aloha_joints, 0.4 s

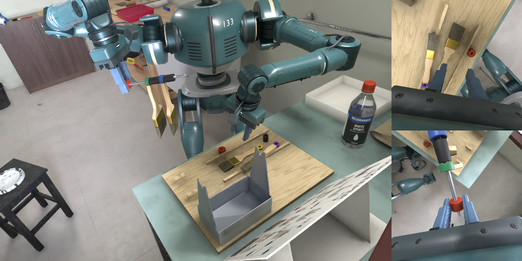R joints 138 55 -112 101 -57 95 -33, 417 -254 1115, 5 13 -99, 98 -21 2, 23. L joints 86 28 -86 100 -80 88 -156, 403 48 898, -20 -15 -97, -72 -65 25, 39. Torso joints 331. Base. Camera 1069 -49 1433, -79 -5 -61, 4 99 -13
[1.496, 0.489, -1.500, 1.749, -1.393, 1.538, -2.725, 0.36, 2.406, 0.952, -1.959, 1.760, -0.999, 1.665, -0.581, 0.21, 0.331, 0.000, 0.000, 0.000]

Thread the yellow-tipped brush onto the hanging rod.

[1.486, 0.515, -1.638, 1.913, -1.644, 1.479, -2.762, 0.36, 2.407, 0.953, -1.958, 1.759, -0.998, 1.664, -0.582, 0.00, 0.331, 0.000, 0.000, 0.000]
